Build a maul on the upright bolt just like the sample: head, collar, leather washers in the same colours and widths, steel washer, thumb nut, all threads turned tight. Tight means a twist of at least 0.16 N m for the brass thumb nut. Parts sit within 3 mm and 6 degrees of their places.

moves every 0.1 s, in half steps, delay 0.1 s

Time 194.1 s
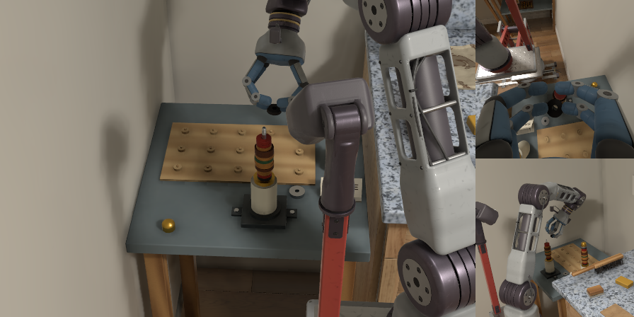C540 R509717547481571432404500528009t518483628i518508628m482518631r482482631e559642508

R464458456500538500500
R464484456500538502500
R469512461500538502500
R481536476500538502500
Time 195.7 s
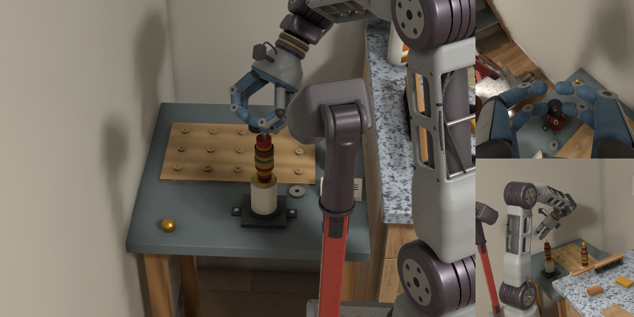C540 R500720538452571449427500569009t518483628i518508628m482518631r482482631e567635493

R519500524
R517500518
R510506510
R503510505
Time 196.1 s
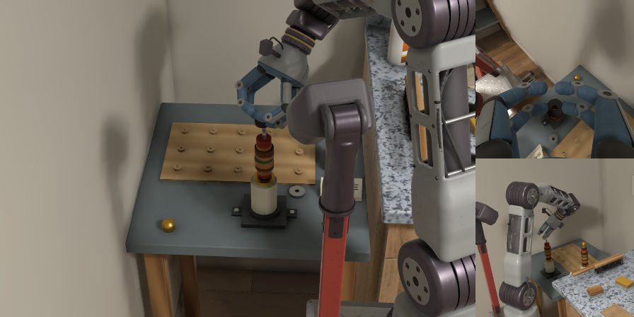C540 R503720542451571448427500569009t518483628i518508628m482518631r482482631e567636495

R500512500
R500512500
R500514500
R500516500
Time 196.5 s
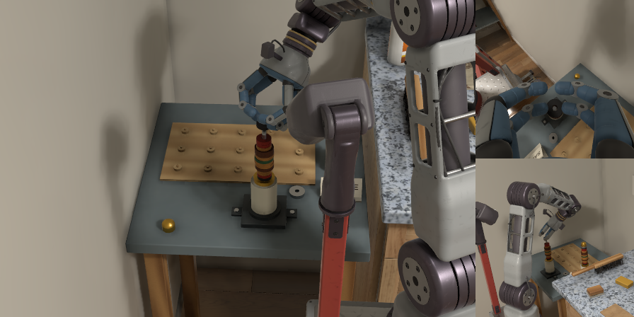C540 R503722542452571448427500569009t518483628i518508628m482518631r482482631e567636496

R500516500
R500518500
R500518500
R500518500m500492496
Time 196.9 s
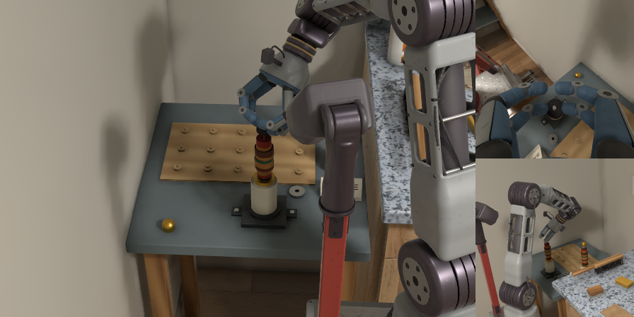C540 R503726542452571449427500569009t518483628i518508628m482518631r482482631e566637498

R500514500t500497501i500505501m500496497r500504497
R500510500t500493502i500513502m500503499r500497499
Rt500490502i500518503m500509500r500492500
R500502500i500515502m500510500r500491500
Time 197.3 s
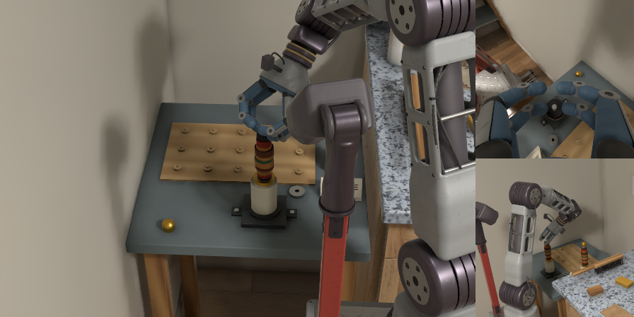C540 R503729542452571448427500569020t519479630i518515629m482519630r482481630e566637499

Rt500495501m500508501
Rm500503500
Rr500499500
R500496500500502500500
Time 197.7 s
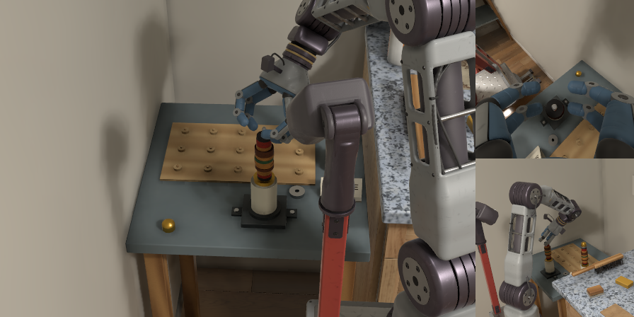C540 R503729542452571449427500569039t519472631i518527630m482527630r482472631e566637499

R500490500
R502480500
R500470500
R507470506502506500500t500501499r500501500
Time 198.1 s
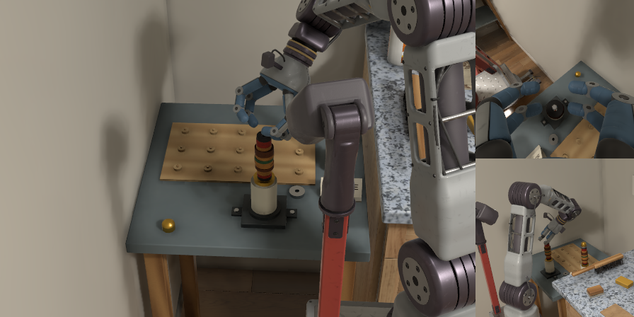C540 R503726542451571449428500569039t519472631i518527631m482527630r482472631e566636498

R519482516502512498500
R530502525503522496500t500501500
R532520531504532493500
R532534531506538493500
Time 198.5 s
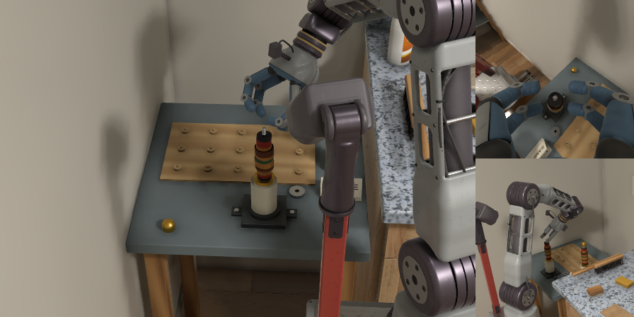C540 R508724547446573458438500579038t519473631i518527631m482527630r482473631e570635494

R530542531506540491500
R527546526506540491500
R524550523506540491500
R522552523504540491500
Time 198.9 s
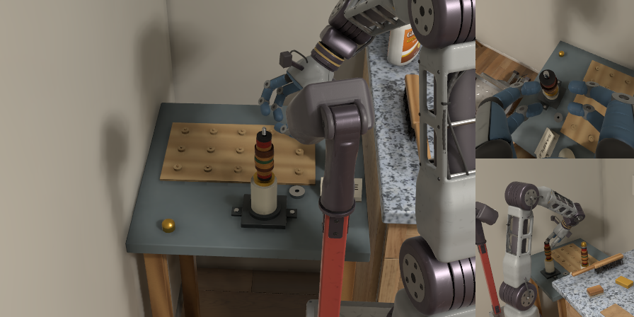C540 R514734553441577477463500593038t519473631i518527631m482527630r482473631e572634491

R518554520502540490500
R516556520502542490500
R515556517502542488500
R511558515502540488500
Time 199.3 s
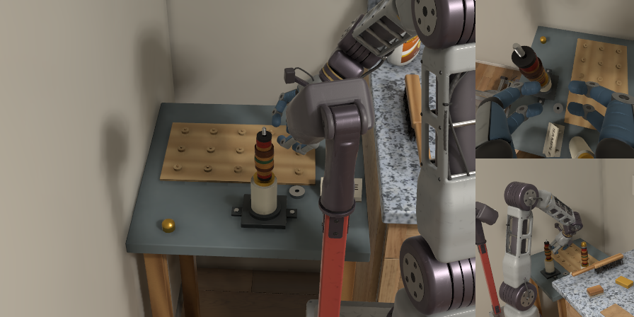C540 R517745558443582494491500600038t519473631i518527631m482527630r482473631e573634491

R508558512502540490500
R508560512500540490500
R506560509500540490500
R504558509500536492500
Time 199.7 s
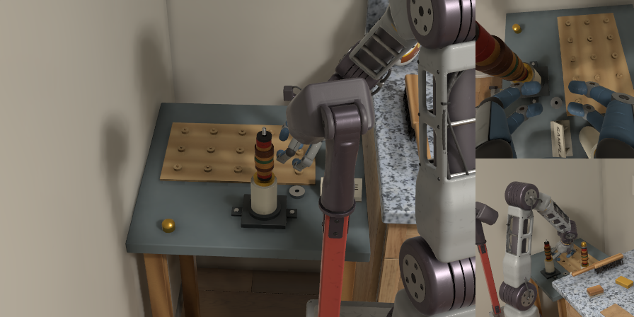C540 R519757561449586510519500598038t519473631i518527631m482527630r482473631e571635493

R503552505499528494500
R502540502499518496500
R500526502
R500514500
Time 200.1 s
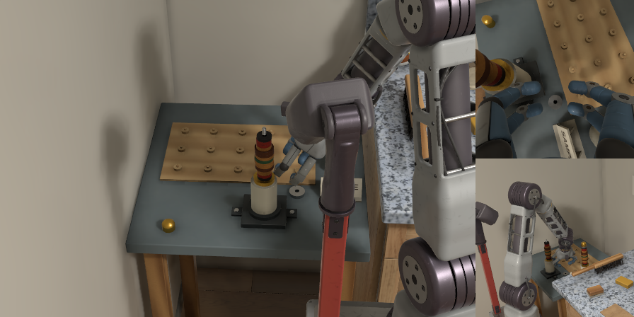C540 R519766561454587516532500595038t519473631i518527631m482527630r482473631e568636497

R500506500
hold
hold
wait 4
R500516500
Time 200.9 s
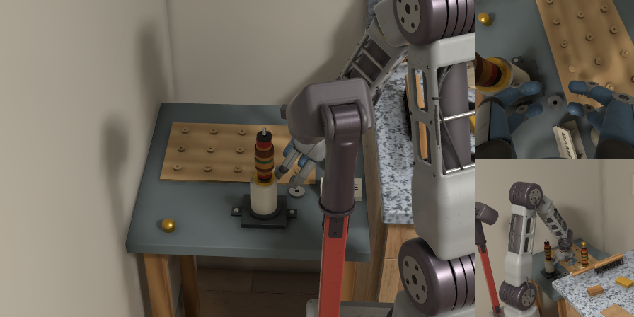C540 R519767561454587516532500595038t519473631i518527631m482527630r482473631e568636498

R500534500
R500548500
R500548500
R500544500
